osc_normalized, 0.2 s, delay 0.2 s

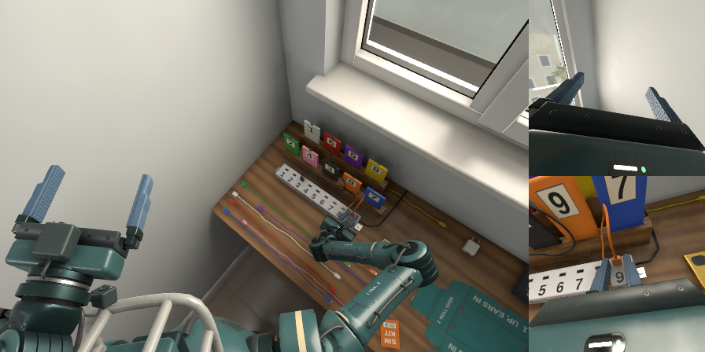R 426 -435 55, 57 -64 -51, -75 -66 1, 24. L 322 -1 803, 97 -20 -11, 22 95 21, 110. Base. Camera 120 -249 1142, 43 8 -90, -13 -98 -15

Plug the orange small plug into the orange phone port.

[-0.074, 0.078, 0.089, 0.022, -0.004, -0.020, 0.57, 0.000, 0.000, 0.000, 0.000, 0.000, 0.000, -1.00, 0.000, 0.000, 0.000]
